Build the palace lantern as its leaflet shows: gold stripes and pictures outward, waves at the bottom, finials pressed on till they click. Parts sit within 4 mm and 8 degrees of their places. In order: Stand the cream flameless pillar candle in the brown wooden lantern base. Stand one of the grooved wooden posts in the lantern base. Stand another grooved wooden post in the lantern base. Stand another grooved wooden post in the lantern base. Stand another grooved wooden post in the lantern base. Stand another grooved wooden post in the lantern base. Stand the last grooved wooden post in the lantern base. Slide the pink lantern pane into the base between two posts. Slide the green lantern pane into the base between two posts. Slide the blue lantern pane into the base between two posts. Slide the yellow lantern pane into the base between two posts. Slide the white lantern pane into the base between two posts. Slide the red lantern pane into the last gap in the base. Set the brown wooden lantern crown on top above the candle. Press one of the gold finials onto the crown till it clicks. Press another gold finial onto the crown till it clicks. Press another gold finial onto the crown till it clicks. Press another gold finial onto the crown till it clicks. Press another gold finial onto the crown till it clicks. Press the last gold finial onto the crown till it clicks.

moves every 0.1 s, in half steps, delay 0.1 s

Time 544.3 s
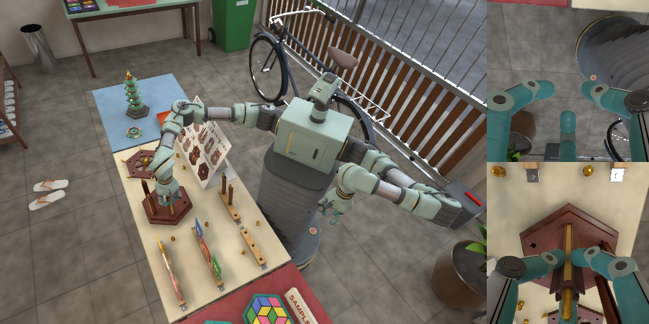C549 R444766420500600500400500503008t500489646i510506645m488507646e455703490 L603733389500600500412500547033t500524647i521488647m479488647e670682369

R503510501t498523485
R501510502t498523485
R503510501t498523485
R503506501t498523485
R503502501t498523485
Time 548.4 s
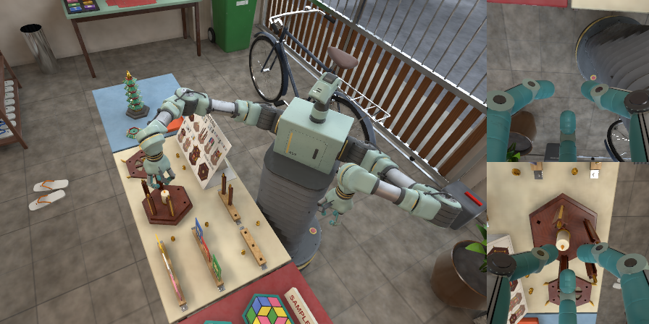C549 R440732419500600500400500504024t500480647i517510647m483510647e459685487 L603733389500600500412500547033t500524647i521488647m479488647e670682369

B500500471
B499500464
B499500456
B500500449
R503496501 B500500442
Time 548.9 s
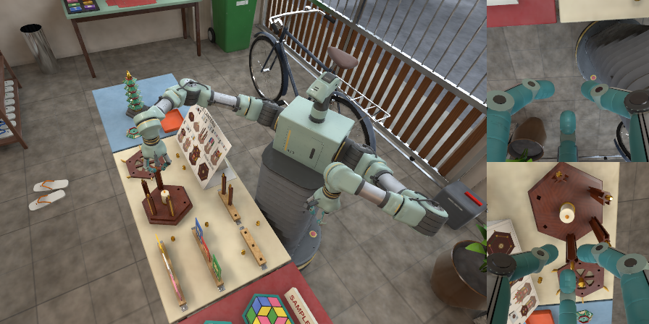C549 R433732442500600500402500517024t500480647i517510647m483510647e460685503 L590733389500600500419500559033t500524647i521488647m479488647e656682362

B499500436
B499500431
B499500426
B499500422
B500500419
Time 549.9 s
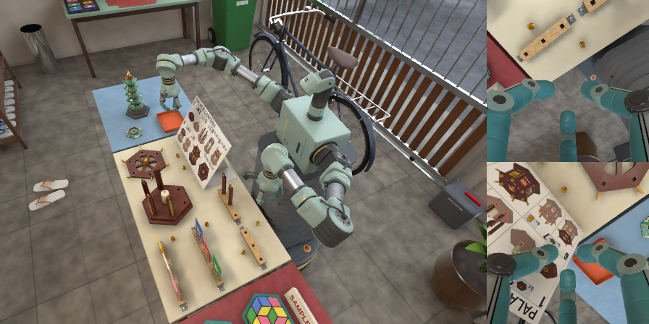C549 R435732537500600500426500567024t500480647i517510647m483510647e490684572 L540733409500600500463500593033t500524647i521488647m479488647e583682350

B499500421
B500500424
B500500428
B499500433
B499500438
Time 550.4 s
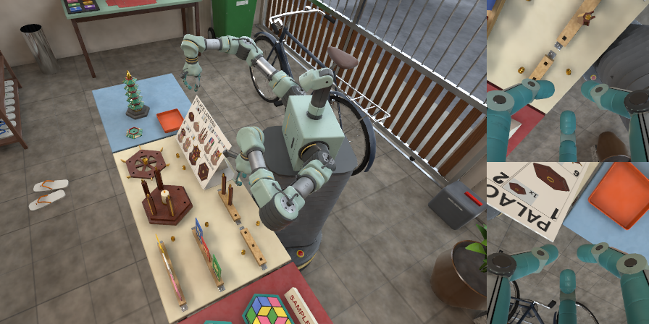C549 R456732581500600500448500585024t500480647i517510647m483510647e520684600 L521733428500600500491500600033t500524647i521488647m479488647e545682360

B500500445
B500500452
B499500459
B499500467
B500500475
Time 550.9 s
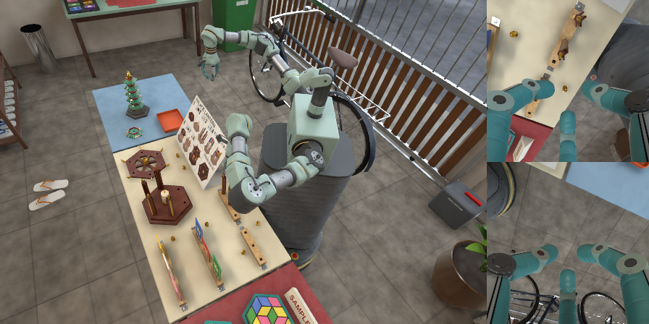C549 R477732606500600500465500594024t500480647i517510647m483510647e544684613 L512733444500600500509500600033t500524647i521488647m479488647e521682373

B500500483
B500500492
hold
hold
L502496499500472500500
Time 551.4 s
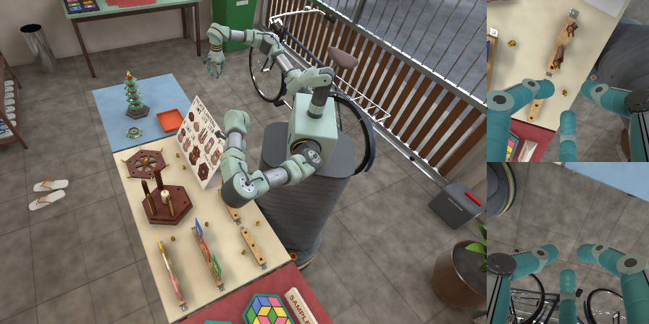C549 R482732611500600500469500595024t500480647i517510647m483510647e551684616 L511733447500600500514500599033t500524647i521488647m479488647e515682378

L500492500500446500500
L499492503500426500500
L497494503500422500500
L496496506500422500500
L492498507500422500500
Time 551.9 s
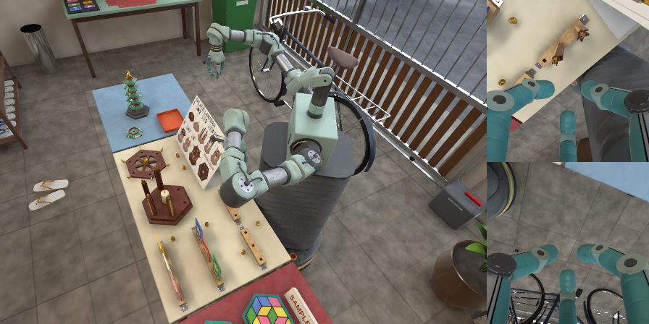C549 R482732611500600500469500595024t500480647i517510647m483510647e551684616 L510732448500600500475500597033t500524647i521488647m479488647e515683378

L487502511500422500500
L484508514500422500500
L484512514500422500500
L484514514500422500500
L486516514500422500500
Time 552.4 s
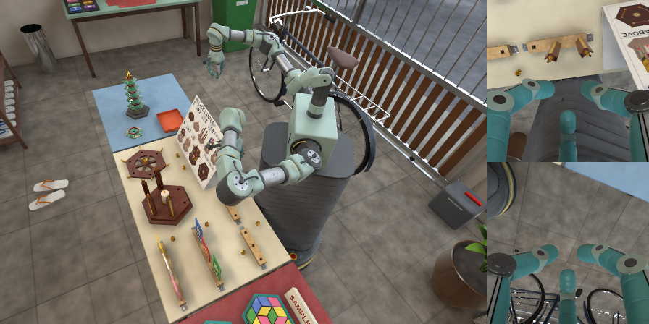C549 R482732611500600500469500595024t500480647i517510647m483510647e551684616 L506734451500600500420500560033t500524647i521488647m479488647e511685381

L486518514500422500500
L488518513501422502500
L487520511501422502500
L489520511500422500500
L490524508500422500500
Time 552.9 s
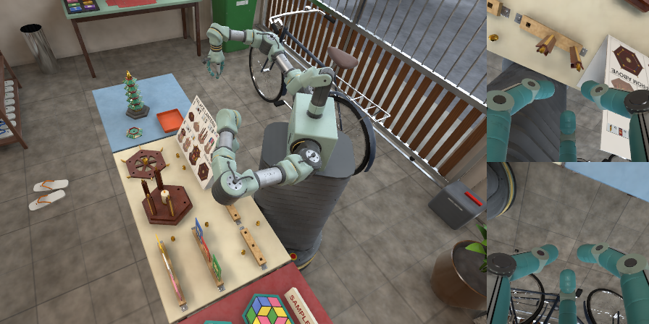C549 R482732611500600500469500595024t500480647i517510647m483510647e551684616 L503738454500600500400500502033t500524647i521488647m479488647e508690385

L492524507500422500500
L494524507500422500500
L494524507500422500500
L495526504500422500500
L495526504501422502500
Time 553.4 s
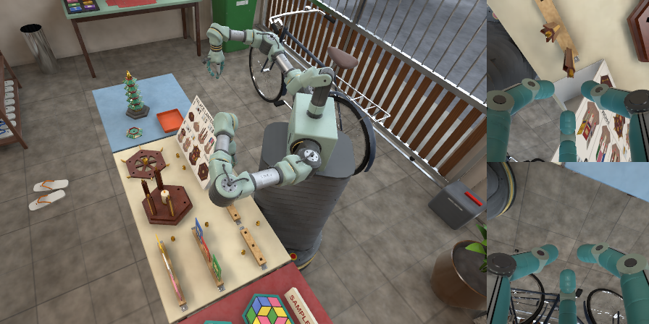C549 R482732611500600500469500595024t500480647i517510647m483510647e551684616 L501743456500600500414500450033t500524647i521488647m479488647e504696387

L497526503501422502500
L499526503500422500500
L498528501500422500500
L500528500500422500500
L502528499500426500500
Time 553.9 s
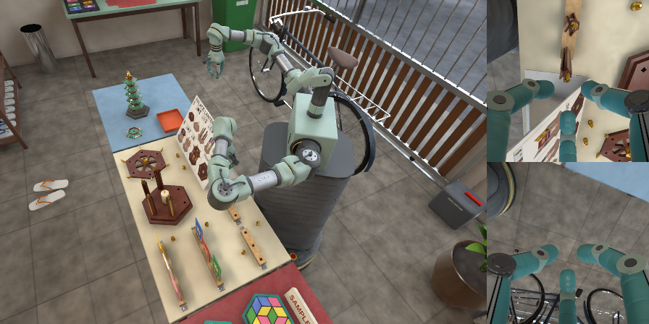C549 R482732611500600500469500595024t500480647i517510647m483510647e551684616 L499751457500600500464500407033t500524647i521488647m479488647e503704388

L502534499500444500500
L502540499500464500500
L502530499
hold
hold
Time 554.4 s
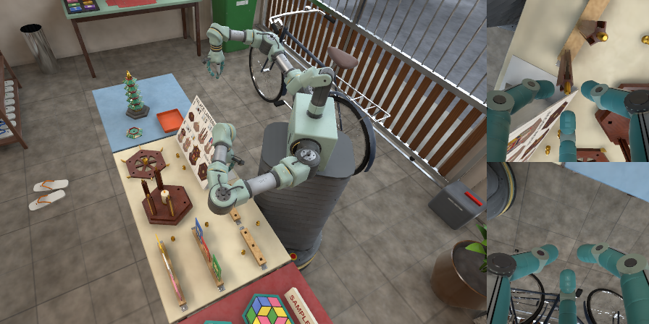C549 R482732611500600500469500595024t500480647i517510647m483510647e551684616 L499758457500600500497500400033t500524647i521488647m479488647e502712389

L503498497
hold
L503500497
L502512499
L502530499
L502554499
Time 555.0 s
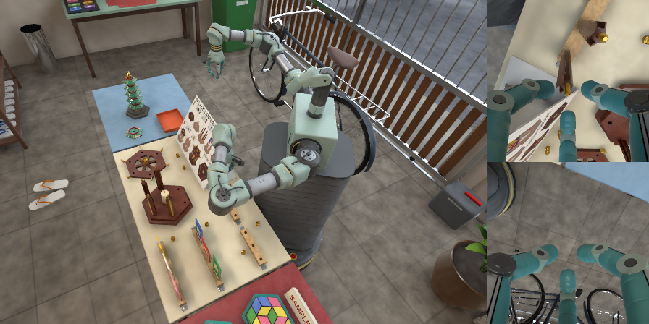C549 R482732611500600500469500595024t500480647i517510647m483510647e551684616 L500759457500600500497500400033t500524647i521488647m479488647e502713388

L501570497t500496500i496502500m504502500
L501572497t500495500i495503500m505503500
L501560497t500495500
L504538499t500495500i495503500m505503500
Lt500495500i495503500m505503500
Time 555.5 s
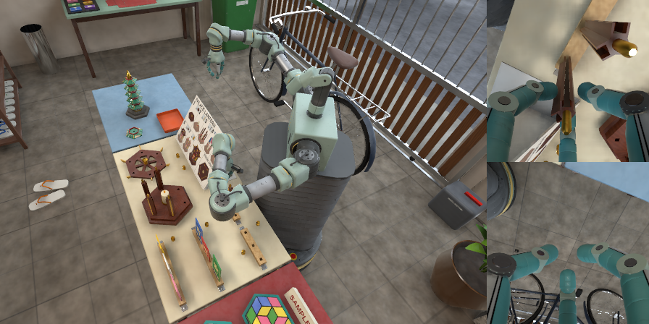C549 R482732611500600500469500595024t500480647i517510647m483510647e551684616 L499773457501600500497500400024t500520647i517490647m483490647e503722388

Lt500495500i495503500m505503500
Lt500495500i495503500m505503500
Lt500495500i495503500m505503500
Lt500494497i491505495m508505495
Lt500485491i479512485m520511486
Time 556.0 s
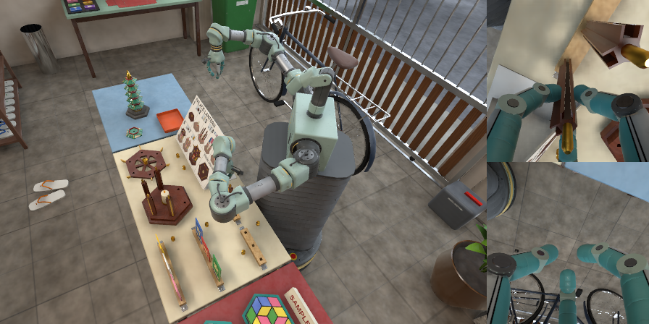C549 R482732611500600500469500595024t500480647i517510647m483510647e551684616 L500775457500600500497500400013t500514647i513492648m487493648e503723388

Lt500477484i469518474m530517475
Lt500476484i469518473m531516474
Lm530515475
Lm530515476
Lt500478486i470518475
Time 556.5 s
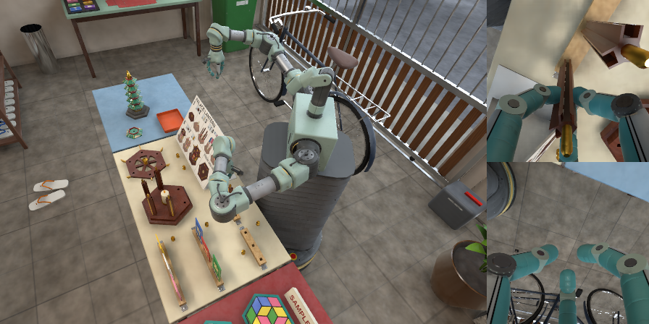C549 R482732611500600500469500595024t500480647i517510647m483510647e551684616 L500776457500600500497500400008t500511645i511493646m490495646e503723388

hold
L501492497
L501468497501506502500
L499442498501518502500
L491422499501540502500
L480418499500562500500
L465422498500574500500
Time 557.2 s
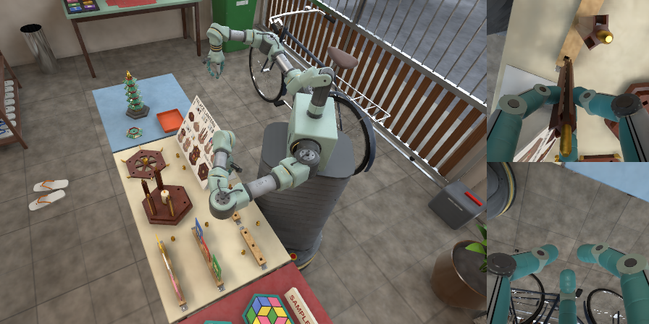C549 R482732611500600500469500595024t500480647i517510647m483510647e551684616 L498766457499600500481500402008t500511645i511493646m490495646e503717388

L454430496500578500500i470519475m531514476
L443438496500578500500
L435446497500580500500
L428454497500580500500
L424460496501580502500
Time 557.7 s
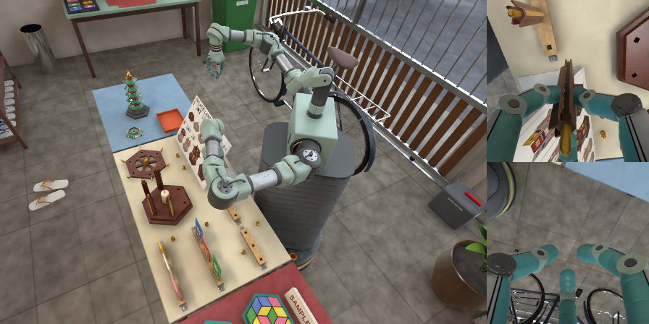C549 R482732611500600500469500595024t500480647i517510647m483510647e551684616 L486751457500600500428500430008t500511645i511493646m490495646e503702388

L421468495501580502500
L421474495501580502500
L419480496499580503500
L418484497499580503500
L417492495499580503500
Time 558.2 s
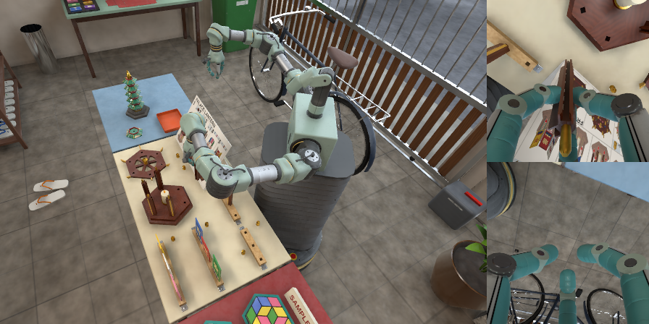C549 R482732611500600500469500595024t500480647i517510647m483510647e551684616 L468745457500600500401500485008t500511645i511493646m490495646e502693394

L417498495501580502500i470519474m531513476
L419508496501580502500
L426516496501580502500
L443522496501580502500
L462526495501580502500
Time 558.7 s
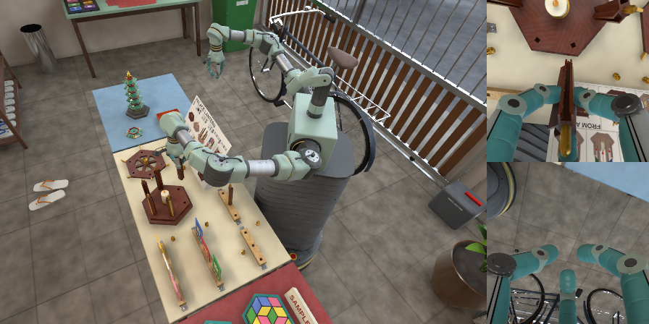C549 R482732611500600500469500595024t500480647i517510647m483510647e552684616 L449747456500600500411500546008t500511645i511493646m490494646e498690403

L480532497499580503500
L490540497499576503500
L497550499501558502500
L501554497500536500500
L501538497500516500500
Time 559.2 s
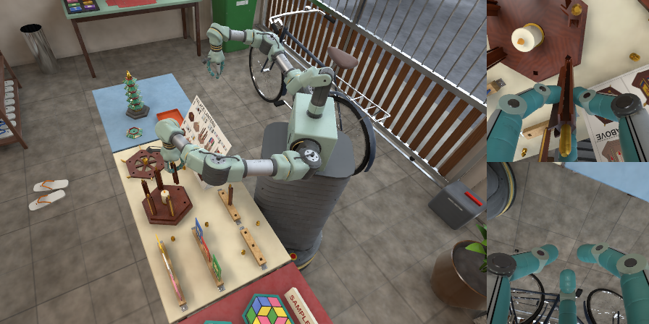C549 R482732611500600500469500595024t500480647i517510647m483510647e552684616 L445756456500600500448500586008t500511645i511493646m490494646e496693407

L504518499
hold
L504498499
hold
Lm531512476
L501502497
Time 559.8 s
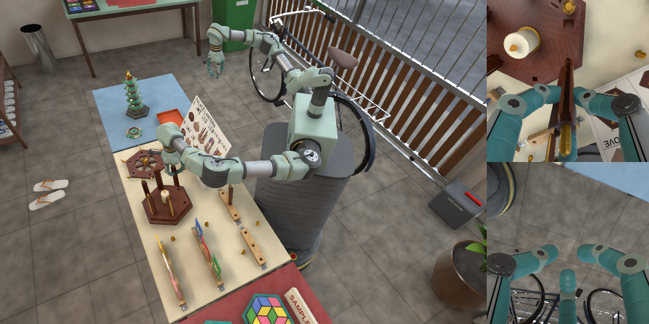C549 R482732611500600500469500595024t500480647i517510647m483510647e552684616 L445760456500600500452500588008t500511645i511493646m490494646e496696406

L503506497
L503510497
L503510497
L503512497
L503512497
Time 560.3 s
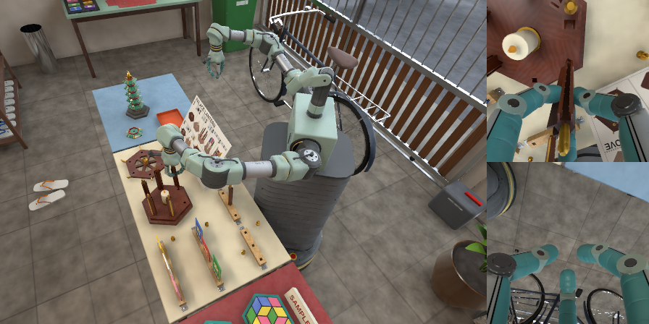C549 R482732611500600500469500595024t500480647i517510647m483510647e552684616 L445762456500600500452500588008t500511645i512494646m491494645e495697406

L503512497
L503510497
L503510497
L502510499i468519473m530513478
L502512499
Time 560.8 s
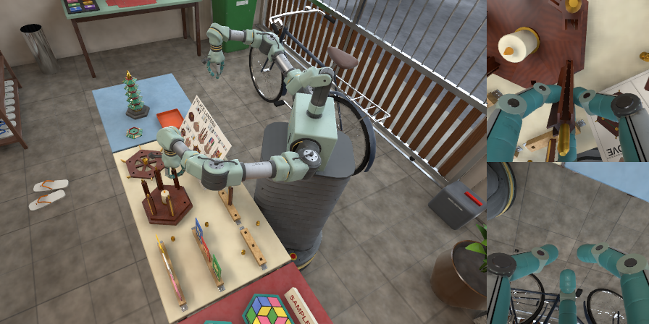C549 R482732611500600500469500595024t500480647i517510647m483510647e552684616 L445765456500600500452500588008t500511645i512494646m491494645e495699406

L502512499
L503512497
L503510497
L503510497
L502510499
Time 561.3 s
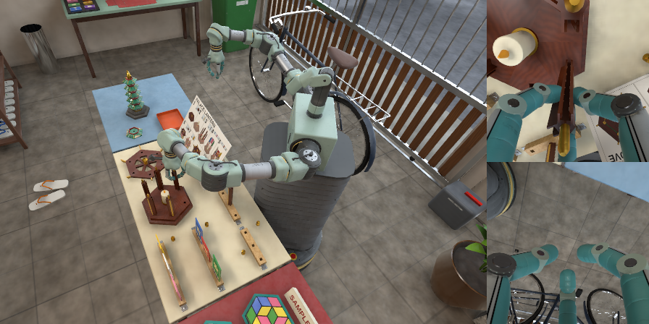C549 R482732611500600500469500595024t500480647i517510647m483510647e552684616 L445769456500600500452500588008t500511645i512494646m491494646e495701406

hold
Lt501479487i468518472
hold
hold
Lt501485492i476514483m522510486
L503500497t500496498i492505496m507503497
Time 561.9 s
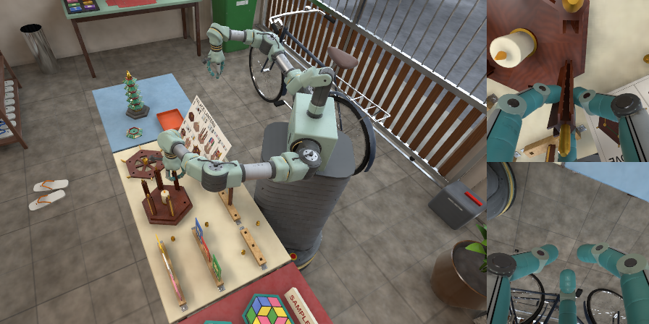C549 R482732611500600500469500595024t500480647i517510647m483510647e552684616 L445770456500600500452500588008t500511645i512493646m490494646e495702406

Lt500501500i501500500m499500500
Lt500502500i502499500m498499500
Lt500503500i502499500m498498500
Lt500504500i503498500m496497500
Lt500510500i507496499m491495500
Lt500508500m493496500
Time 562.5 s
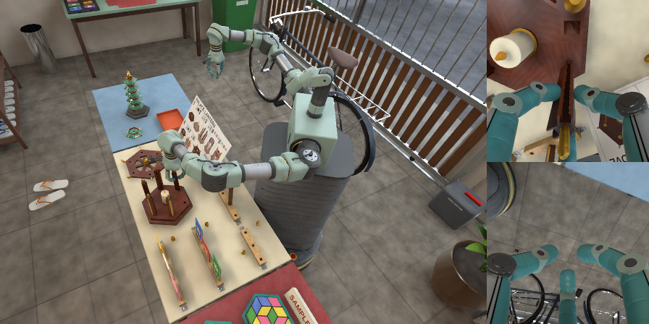C549 R482732611500600500469500595024t500480647i517510647m483510647e552684616 L445770456500600500452500588017t500516646i516491647m486492646e495702406

Lt500505501i504497500
hold
L502494499
L502468499
L504434499
L503400497
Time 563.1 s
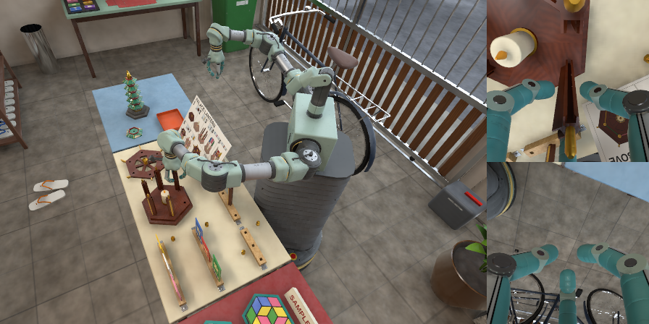C549 R482732611500600500469500595024t500480647i517510647m483510647e552684616 L445769456500600500452500588031t500523647i521488647m480488646e495701406

L503386497500498500500t500502500m499500500
L506394498500492500500
L511414496502486499500
L521438494500482500500
L534454489500480500500
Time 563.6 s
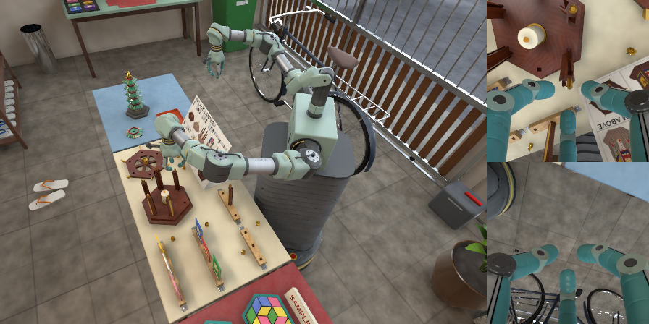C549 R482732611500600500469500595024t500480647i517510647m483510647e552684616 L445747456500600500448500586032t500525647i521488647m480488646e497688407

L563462485500482500500
L592464477500482500500
L614472474500482500500
L624482471502482499500
L626494472501482497500
